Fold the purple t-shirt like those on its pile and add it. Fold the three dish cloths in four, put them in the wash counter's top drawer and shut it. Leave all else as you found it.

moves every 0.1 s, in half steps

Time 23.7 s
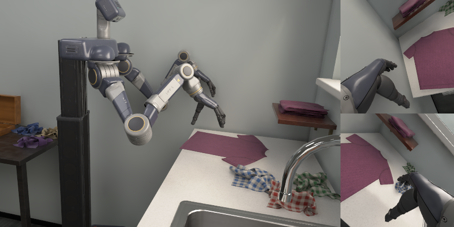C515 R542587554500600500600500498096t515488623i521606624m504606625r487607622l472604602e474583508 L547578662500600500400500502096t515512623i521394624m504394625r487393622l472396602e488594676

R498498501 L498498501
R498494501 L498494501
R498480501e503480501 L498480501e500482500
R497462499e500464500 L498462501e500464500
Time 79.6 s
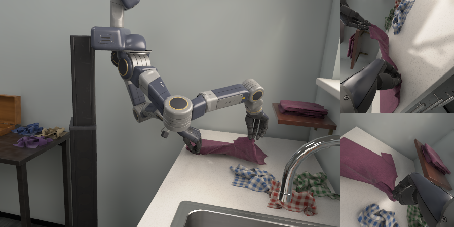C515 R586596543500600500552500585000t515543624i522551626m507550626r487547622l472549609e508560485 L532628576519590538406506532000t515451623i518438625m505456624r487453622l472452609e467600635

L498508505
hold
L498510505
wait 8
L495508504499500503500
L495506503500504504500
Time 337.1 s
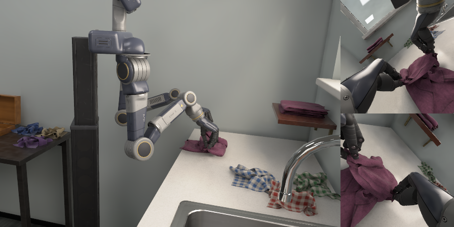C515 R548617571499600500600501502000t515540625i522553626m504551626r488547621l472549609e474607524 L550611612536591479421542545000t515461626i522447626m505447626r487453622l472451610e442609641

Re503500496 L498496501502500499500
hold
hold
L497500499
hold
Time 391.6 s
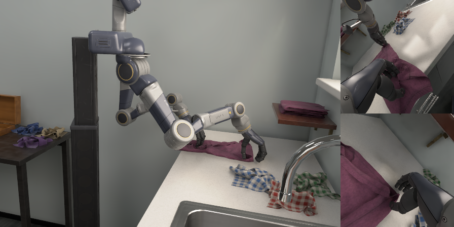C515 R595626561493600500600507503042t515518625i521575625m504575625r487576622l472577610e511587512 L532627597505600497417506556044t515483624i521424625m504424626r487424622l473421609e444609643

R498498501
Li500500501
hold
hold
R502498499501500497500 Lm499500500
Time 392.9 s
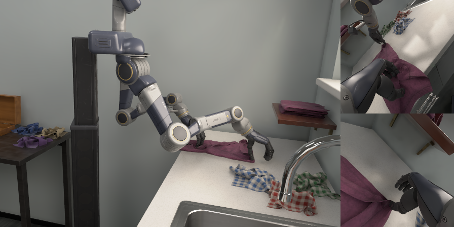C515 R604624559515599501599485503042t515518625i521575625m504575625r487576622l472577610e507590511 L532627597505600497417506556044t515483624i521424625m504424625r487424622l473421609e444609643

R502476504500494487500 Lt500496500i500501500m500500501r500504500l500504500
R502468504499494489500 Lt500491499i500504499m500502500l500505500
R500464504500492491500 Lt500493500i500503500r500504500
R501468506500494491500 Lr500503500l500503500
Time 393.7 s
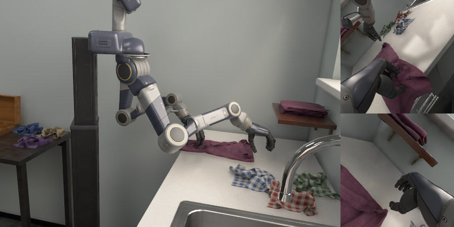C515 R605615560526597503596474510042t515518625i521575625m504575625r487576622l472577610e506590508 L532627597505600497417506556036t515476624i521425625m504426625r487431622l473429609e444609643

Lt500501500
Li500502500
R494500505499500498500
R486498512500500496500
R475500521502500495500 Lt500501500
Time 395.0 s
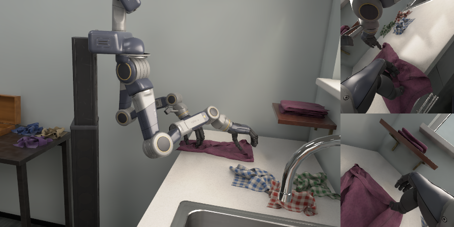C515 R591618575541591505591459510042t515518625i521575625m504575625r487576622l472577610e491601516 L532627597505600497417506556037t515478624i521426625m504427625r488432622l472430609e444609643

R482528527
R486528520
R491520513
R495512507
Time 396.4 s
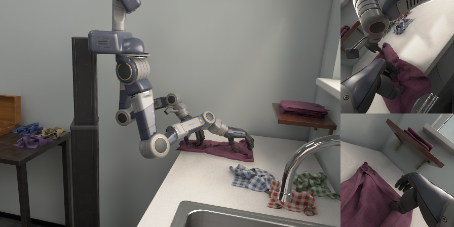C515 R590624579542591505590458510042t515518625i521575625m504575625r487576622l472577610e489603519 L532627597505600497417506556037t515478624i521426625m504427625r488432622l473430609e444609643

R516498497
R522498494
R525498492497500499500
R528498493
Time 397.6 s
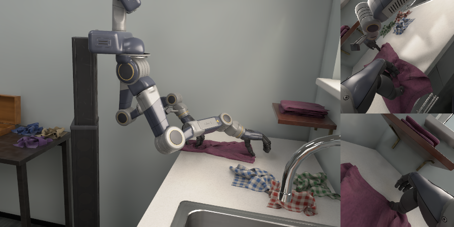C515 R608624574542591504590458510042t515518625i521575625m504575625r487576622l472577610e503595517 L532627597505600497417506556036t515478624i521426625m504427625r488432622l472430609e444609643

R526500489
R525498492
R523496493
R522492494
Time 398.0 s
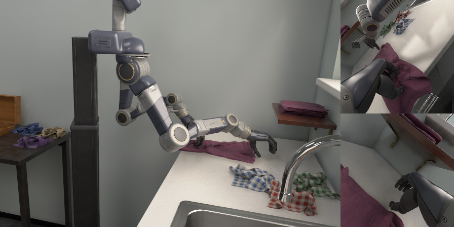C515 R614624572542591504590458510042t515518625i521575625m504575625r487576622l472577610e507592517 L532627597505600497417506556036t515478624i521426625m504427625r488432622l472430609e444609643

R516488497
R510488497
R504494498
R502496499
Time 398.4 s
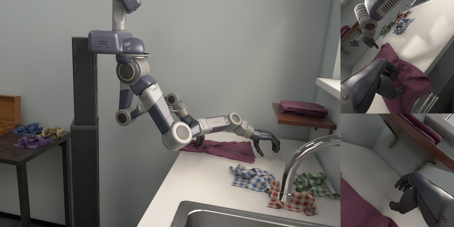C515 R616622571542591504590458510042t515518625i521575625m504575625r487576622l472577610e509591517 L532627597505600497417506556036t515478624i521426625m504427625r488432622l472430609e444609643

hold
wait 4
R496500502
hold
hold
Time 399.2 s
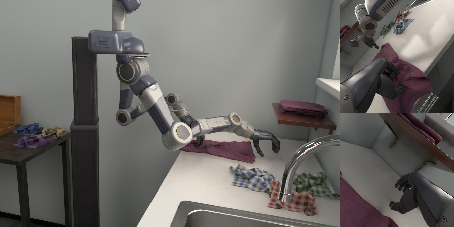C515 R616622571542591504590458510042t515518625i521575625m504575625r487576622l472577610e509591517 L532627597505600497417506556036t515478624i521426625m504427625r488432622l472430609e444609643

hold
R495490509
R494480519e512492501
R489466532e516490505
R481460543e515492513
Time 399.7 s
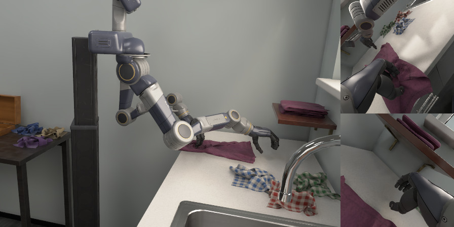C515 R615619575542591504590458510042t515518625i521575625m504575625r487576622l472577610e511590517 L532627597505600497417506556036t515478624i521426625m504427625r488432622l473430609e444609643

R475466550e511496517
R472478547502500499500e507500519
R467490545e501506520
R460498546e496508520
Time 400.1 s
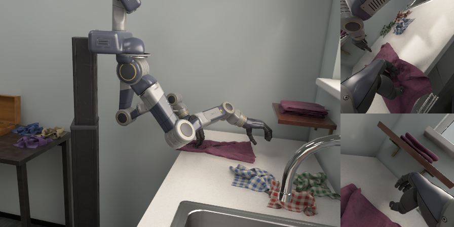C515 R609614585542590505590457510042t515518625i521575625m504575625r487576622l472577610e512590521 L532627597505600497417506556036t515478624i521426625m504427625r488432622l472430609e444609643

R454502547e494510521
R450504544
R447506542
R445508538
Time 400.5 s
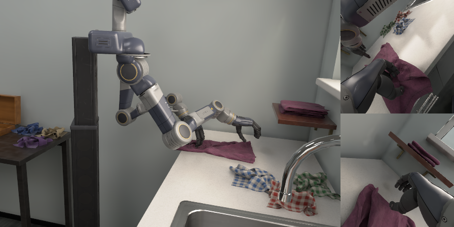C515 R599614595543590505590457510042t515518625i521575625m504575625r487576622l472577610e510593525 L532627597505600497417506556036t515478624i521426625m504427625r488432622l473430609e444609643

R456508528
R470506517
R484504508
hold
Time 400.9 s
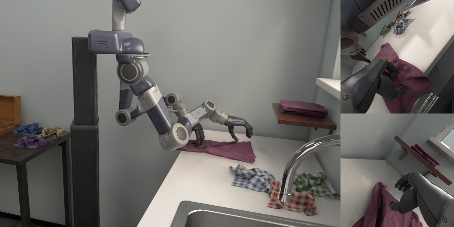C515 R592616599543590505590457510042t515518625i521575625m504575625r487576622l472577610e507595527 L532627597505600497417506556036t515478624i521426625m504427625r488432622l473430609e444609643

hold
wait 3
R500500500
hold
hold
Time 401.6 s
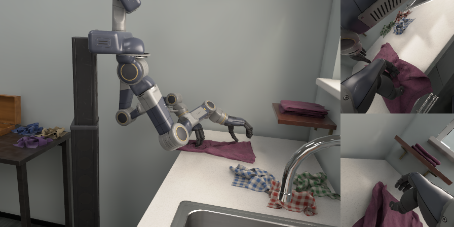C515 R592616599542590505590457510042t515518625i521575625m504575625r487576622l472577610e507595527 L532627597505600497417506556036t515478624i521426625m504427625r488432622l472430609e444609643

hold
R500498500498498501500
R501496502499496503500
R502496504497490504500
R503496505496484506500
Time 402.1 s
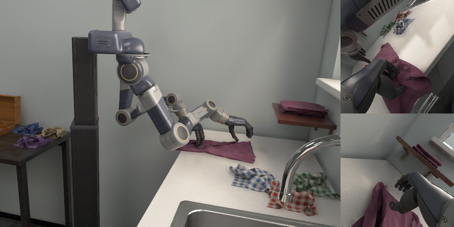C515 R593616600541591505590459514042t515518625i521575625m504575625r487576622l472577610e508594526 L532627597505600497417506556036t515478624i521426625m504427625r488432622l472430609e444609643

R504496509495478509500
R507494510494476510500e530474483
R508494512494474510500
R510494511494472510500
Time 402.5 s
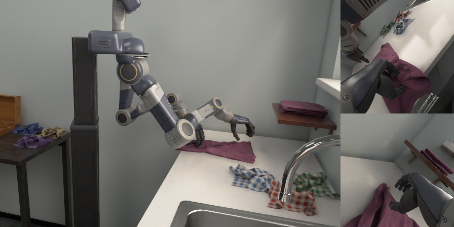C515 R594615602533594507589466531042t515518625i521575625m504575625r487576622l472577610e513590523 L532627597505600497417506556036t515478624i521426625m504427625r488432622l473430609e444609643

R508496512492472511500
R508494512492474511500
R508494512494474510500
R508494512494472510500
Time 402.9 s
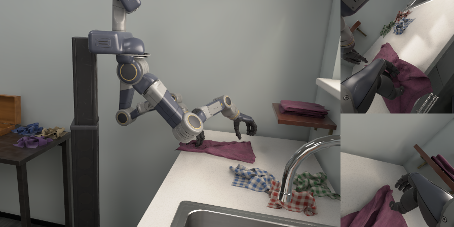C515 R596615604524597508583476551042t515518625i521575625m504575625r487576622l472577610e520582521 L532627597505600497417506556036t515478624i521426625m504427625r488432622l473430609e444609643

R506494513494472510500
R506494513494474510500
R508496512494474510500
R508494512494472510500
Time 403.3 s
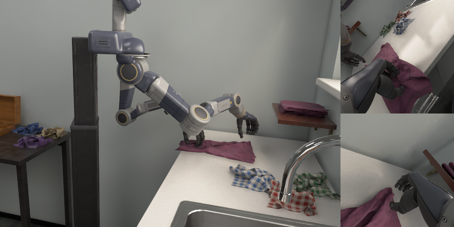C515 R598614607515599506572485568042t515518625i521575625m504575625r487576622l472577610e526575523 L532627597505600497417506556036t515478624i521426625m504427625r488432622l472430609e444609643

R506494513494472510500e528462520
R506494513494474510500
R508496512494474510500
R506496513494474510500
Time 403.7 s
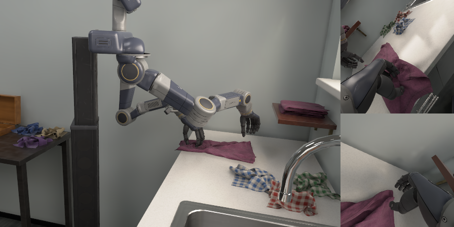C515 R600613609506600503557494582042t515518625i521575625m504575625r487576622l472577610e531568528 L532627597505600497417506556036t515478624i521426625m504427625r488432622l473430609e444609643

R506494513495478509500
R504494509495482507500
R501496506495488504500
R499498503499492503500
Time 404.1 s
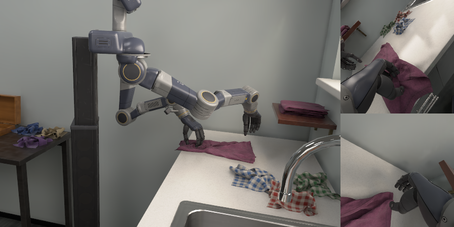C515 R601612611500600500546500589042t515518625i521575625m504575625r487576622l472577610e534563535 L532627597505600497417506556036t515478624i521426625m504427625r488432622l473430609e444609643

R498500501
hold
hold
R498504505499496498500t500502499r500496500l500497500
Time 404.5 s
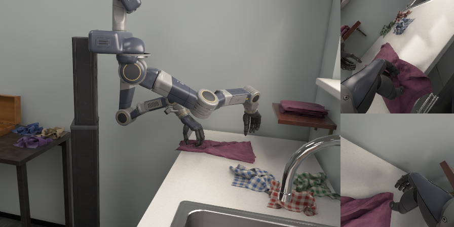C515 R601612612500600500544500590042t515518625i521575625m504575625r487575622l472577610e534563536 L532627597505600497417506556036t515478624i521426625m504427625r488432622l472430609e444609643

R497512512498492496500t500511498i499496499m500497499
R498522519497488495500t500504500i500497500m500497500l500498500
R497528521497486495500t500507499i500497500m500498500l500499500
R498532514497486495500t501517496i500491499m500495499
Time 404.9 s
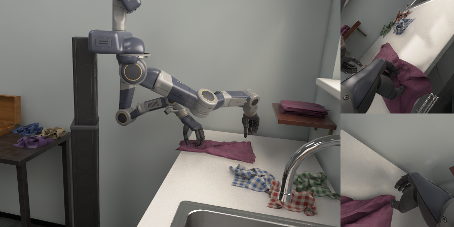C515 R602618616503600499535500594031t515527623i521572625m504572625r487572622l472574610e534563541 L532627597505600497417506556036t515478624i521426625m504427625r488432622l473430609e444609643

R497532508497488495500t500501500i500499500m500499500
R496534502t499492502
R497534499i500504501
R497528499t500494501
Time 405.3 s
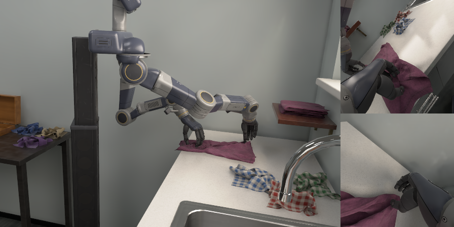C515 R602625616505600498531500595033t515523625i521571625m504571625r487572622l472574610e533565544 L532627597505600497417506556036t515478624i521426625m504427625r488432622l473430609e444609643

R497520499
R497510499
hold
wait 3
R497498499500498500500t500505500i500496500m500496500r500495500l500497500
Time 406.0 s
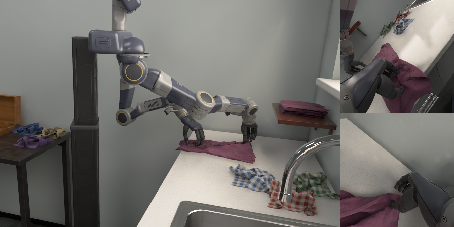C515 R602628616505600498531500595034t515522624i521572625m504571625r487572622l472574610e532566545 L532627597505600497417506556036t515478624i521426625m504427625r488432622l472430609e444609643

R496498497t500506500l500496500
R496498495i500496500m500495500r500494500l500495500
R495498494t500505500i500496500m500496500r500494500l500495500
R496498493t500504500i500496500m500496500r500494500l500495500
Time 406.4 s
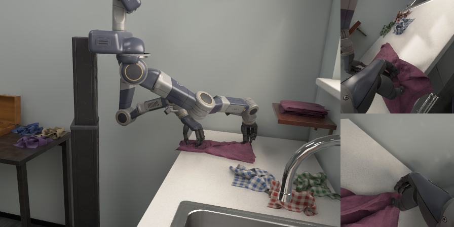C515 R601627615505600498530500595023t515529624i521567625m504566625r487565622l472569610e532567544 L532627597505600497417506556036t515478624i521426625m504427625r488432622l472430609e444609643

R497498495t500504500i500495500m500495500r500494500l500494500
R496500495t500504500i500495500m500495500r500494500l500494500
R496500495t500504500i500495500m500495500r500494500l500494500
R496498493502500499500t500505500i500495500m500495500r500494500l500494500
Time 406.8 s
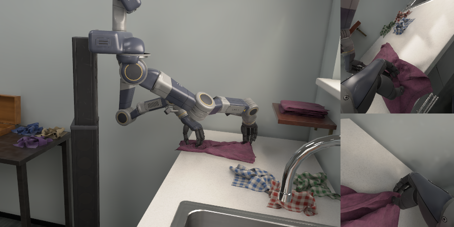C515 R601628614505600498531500595012t515534625i521560625m504560625r487557622l472561610e532567543 L532627597505600497417506556036t515478624i521426625m504427625r488432622l472430609e444609643

Rt500505500i500495500m500495500r500494500l500494500
R496498495t500505500i500495500m500495500r500494500l501494500
R496500495t500505500i500495500m500495500r500494499l501494500
R495500494t500505500i500495500m500495500l500494499
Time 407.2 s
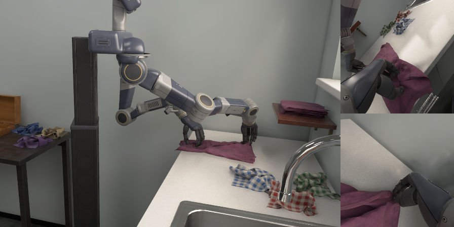C515 R601628613505600499531500595001t515539625i521555626m504554625r487549622l473554610e532568541 L532627597505600497417506556036t515478624i521426625m504427625r488432622l472430609e444609643

R496500495t500507500i500494500m500495500
Ri500493498m500494499r500499500l500497500
R497498499t500506498i500495498m500498499
Rt502523492i498486495m501492497
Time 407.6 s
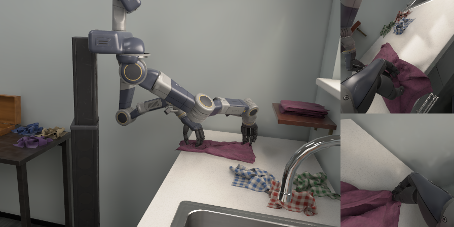C515 R601627612505600499531500595000t515538627i522551626m503551626r487547621l472549609e532568541 L532627597505600497417506556036t515478624i521426625m504427625r488432622l472430609e444609643

R497500499t504539483i497480491m501488494
Rt506549474i497475487m502485492
hold
Rm504487493
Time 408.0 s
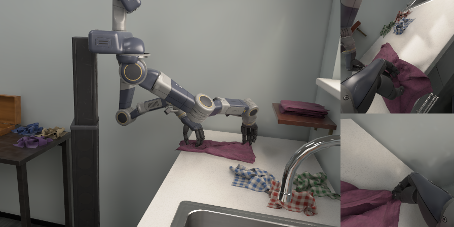C515 R600628612505600499531500595000t515542626i522551626m502549626r487547621l472549610e532568541 L532627597505600497417506556036t515478624i521426625m504427625r488432622l472430609e444609643

hold
R497494499502500499500
R499488498504500500500
R500482496507500501500e503496488
R500476491512500501500e502498481
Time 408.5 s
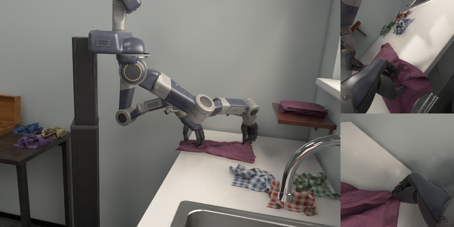C515 R601626612505600502530497595000t515542626i522551626m502549626r487547621l472549610e532568539 L532627597505600497417506556036t515478624i521426625m504427625r488432622l472430609e444609643

R499472489513500500500e498504477
R499472485516500501500
R498476483517500498500
R498482479519500497500
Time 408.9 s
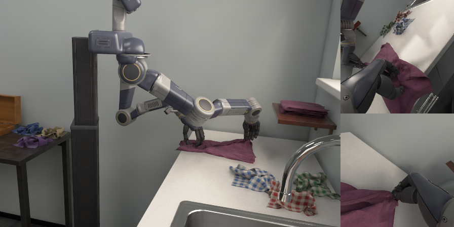C515 R601620610505599513530486594000t515542626i522551626m502549626r487547621l472549610e530571533 L532627597505600497417506556036t515478624i521426625m504427625r488432622l472430609e444609643

R498488472522500496500
R496488469525500492500
R495490467525500492500
R494492465523500493500
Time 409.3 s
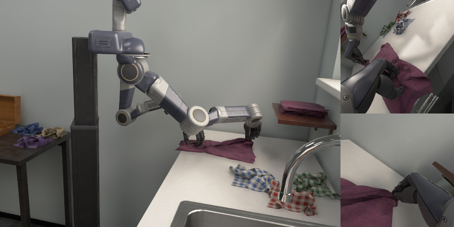C515 R601617604510595531529468590000t515542626i522551626m502549626r487547621l472549610e524578525 L532627597505600497417506556036t515478624i521426625m504427625r488432622l473430609e444609643

R495496467522500491500
R496500469521500492500
R495506471520500495500
R493510472518500496500
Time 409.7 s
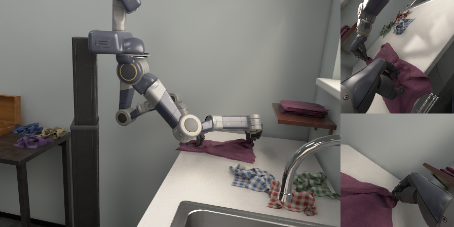C515 R601617597515588546527452583000t515542626i522551626m502549626r487547621l472549610e518585522 L532627597505600497417506556036t515478624i521426625m504427625r488432622l472430609e444609643

R493516472517500494500
R494518474515500495500
R494518478513500496500
R495514485512500497500
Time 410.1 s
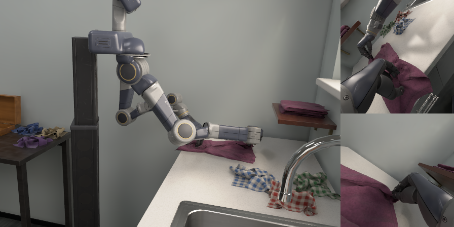C515 R600621592518581556525442577000t515542626i522551626m502549626r487547621l472549610e514589522 L532627597505600497417506556036t515478624i521426625m504427625r488432622l473430609e444609643

R496510491
R496506495504498498500
R497502499
R498500501500500500500
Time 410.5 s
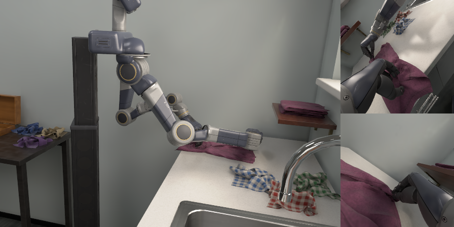C515 R599623590519579559524438575000t515542626i522551626m502549626r487547621l472549610e513590522 L532627597505600497417506556036t515478624i521426625m504427625r488432622l472430609e444609643

hold
hold
R496500497
R496502493
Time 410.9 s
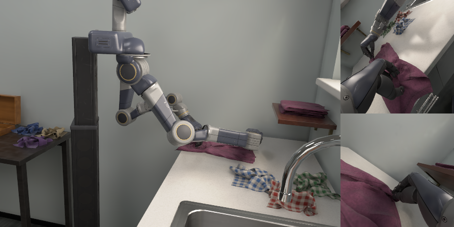C515 R599623590519579559524438575000t515542626i522551626m502549626r487547621l472549610e513590522 L532627597505600497417506556036t515478624i521426625m504427625r488432622l473430609e444609643

R497504488
R496506487
R496506487
R494506487
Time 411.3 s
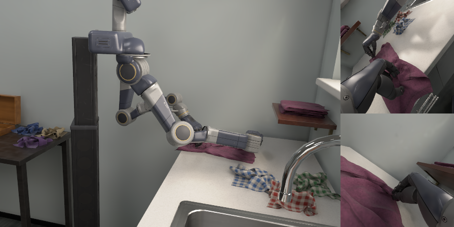C515 R599624587519579559524438575000t515542626i522551626m502549626r487547621l472549610e512590521 L532627597505600497417506556036t515478624i521426625m504427625r488432622l473430609e444609643

R495504489
R496502493
R498500496
hold
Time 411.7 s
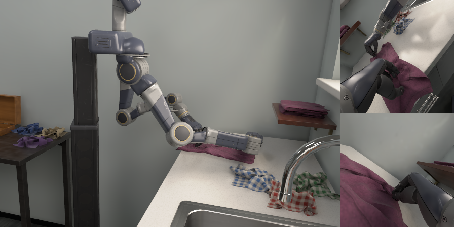C515 R599625585519579559524438575000t515542626i522551626m502549626r487547621l472549610e512590521 L532627597505600497417506556036t515478624i521426625m504427625r488432622l472430609e444609643

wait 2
Rt505540479i497478489m503489494r500502500l500502500
R497498499t503519491i498495497m502499497r500509501l499507500
Rt501493499i499510500m501513500r500516501l499517500
Rt501483500i500515500m502516500r500516500l500518500
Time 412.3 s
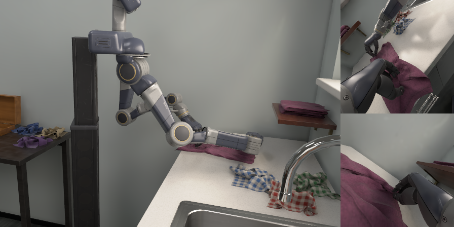C515 R599625585519579559524438575001t515541624i521557626m502557625r487559622l471560610e512590521 L532627597505600497417506556036t515478624i521426625m504427625r488432622l472430609e444609643

Rt501480500i500514499m502515500r501508499
Rt500487499i500509499r500507500l501506500
Rt500496500i500502500m501503500r500504500
R498498501t500499500
